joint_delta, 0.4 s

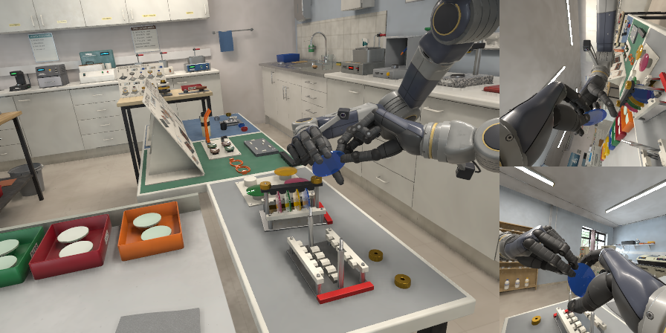R joints 84 40 -93 86 136 -66 -66, 428 -131 1030, -2 89 -46, 57 39 72, 80, tips 15 -1 124, 24 95 125, 7 94 125, -10 41 63, -22 40 58. L joints 53 21 -112 114 -20 -21 -6, 399 -126 1054, 82 -36 -45, 7 83 -55, 0, tips 15 -40 124, 24 -53 125, 6 -54 126, -10 -43 56, -22 -41 51. Torso joints 658. Base. Camera 712 428 1274, -21 -91 -35, -96 25 -8

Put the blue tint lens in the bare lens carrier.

R528526510513497490530499t500500500i500500500m500500500r500499502l501499502 L555556449516508502517500t501486495i498507497m499507497r500500500l500500500 B500500500
